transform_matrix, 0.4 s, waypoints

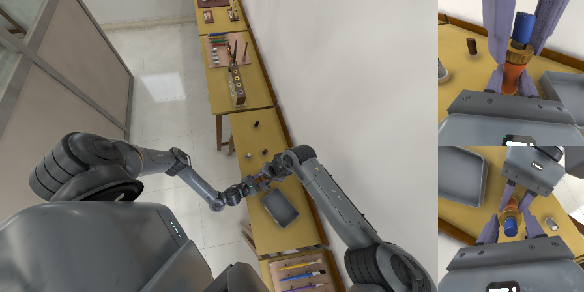R 458 -6 97, 0 0 -100, -43 90 0, 53. L 462 -6 38, 96 -16 -21, -16 -99 -1, 34. Base. Camera 195 44 826, 23 28 -93, 78 -63 0
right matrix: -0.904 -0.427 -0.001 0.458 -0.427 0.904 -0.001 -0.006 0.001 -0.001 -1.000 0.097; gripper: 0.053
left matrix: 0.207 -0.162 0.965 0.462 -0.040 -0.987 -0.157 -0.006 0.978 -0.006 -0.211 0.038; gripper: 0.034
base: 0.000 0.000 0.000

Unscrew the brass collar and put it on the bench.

right matrix: -0.966 -0.257 0.000 0.458 -0.257 0.966 -0.001 -0.006 0.000 -0.001 -1.000 0.097; gripper: 0.040
left matrix: 0.206 -0.162 0.965 0.462 -0.040 -0.987 -0.157 -0.006 0.978 -0.006 -0.210 0.038; gripper: 0.000
